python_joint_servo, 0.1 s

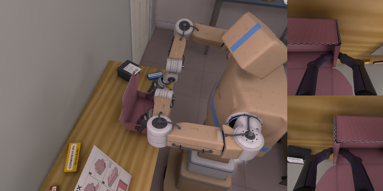R joints 100 7 -118 105 -66 -31 98, 459 -114 90, 54 0 -84, 0 100 0, 2, tips 0 -10 144, 0 9 146. L joints 87 8 -101 100 -84 -39 99, 459 116 88, 55 4 -84, -8 100 0, 2, tips 0 9 145, 0 -10 145. Torso joints 505. Base. Camera 281 692 1067, 16 -62 -77, -97 -25 1
right.servo_j([1.745, 0.116, -2.052, 1.836, -1.155, -0.542, 1.707])
right.gripper.move(0.002)
right.move_thumb(0.000, -0.010, 0.144)
right.move_index(0.000, 0.009, 0.146)
left.servo_j([1.526, 0.144, -1.759, 1.752, -1.468, -0.678, 1.720])
left.gripper.move(0.002)
left.move_thumb(0.000, 0.009, 0.145)
left.move_index(0.000, -0.010, 0.145)
torso.move(0.505)
base.move(0.000, 0.000, 0.000)

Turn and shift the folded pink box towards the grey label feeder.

right.servo_j([1.745, 0.114, -2.052, 1.835, -1.157, -0.541, 1.709])
right.gripper.move(0.000)
right.move_thumb(0.000, 0.018, 0.126)
right.move_index(0.000, -0.034, 0.112)
left.servo_j([1.526, 0.144, -1.759, 1.753, -1.468, -0.679, 1.724])
left.gripper.move(0.000)
left.move_thumb(0.000, -0.021, 0.126)
left.move_index(0.000, 0.031, 0.114)
base.move(0.025, 0.039, -0.120)
